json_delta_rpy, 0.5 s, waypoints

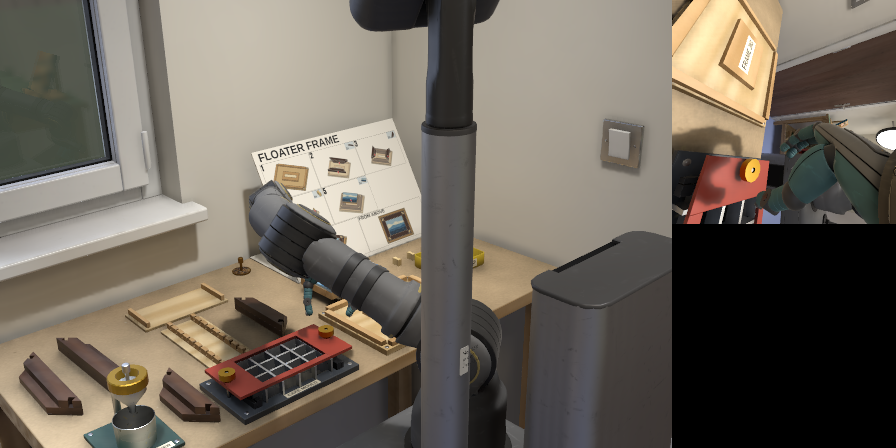R 421 -63 97, -31 32 -89, -67 -74 -4, 57, tips 13 5 104, 17 74 105, 4 75 105. Base. Camera -564 708 749, 72 -58 -36, -64 -77 -4

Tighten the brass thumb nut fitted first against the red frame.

{"arm": {"position": {"x": -25.1, "y": -15.1, "z": 71.0}, "rotation": {"roll": -10.4, "pitch": -14.6, "yaw": 39.7}, "grip": 0.74, "thumb": {"thumb_x": 0.2, "thumb_y": -1.5, "thumb_z": -0.1}, "index": {"index_x": -0.2, "index_y": 1.0, "index_z": -0.1}, "middle": {"middle_x": 0.0, "middle_y": 0.6, "middle_z": 0.3}}, "base": {"forward": -0.1, "left": 0.1, "turn_left": 0.0}}
